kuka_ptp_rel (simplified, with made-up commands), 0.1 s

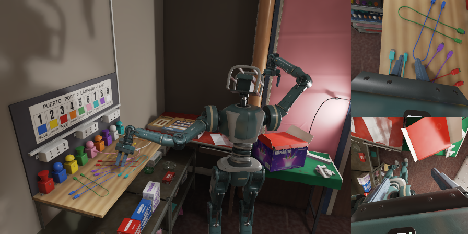R joints 2 143 34 90 -31 111 -152, 303 -286 415, 0 0 -100, 0 -100 0, 110. L joints 107 141 -81 66 36 -90 67, -231 792 64, -50 29 -82, 50 86 0, 30. Torso joints 496. Base. Camera -1472 510 827, 94 -4 -35, -4 -100 0

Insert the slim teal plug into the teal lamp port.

L: PTP_REL {A1 -0.05, A2 -0.04, A3 0.19, A4 -0.37, A5 0.03, A6 -0.09, A7 0.08}
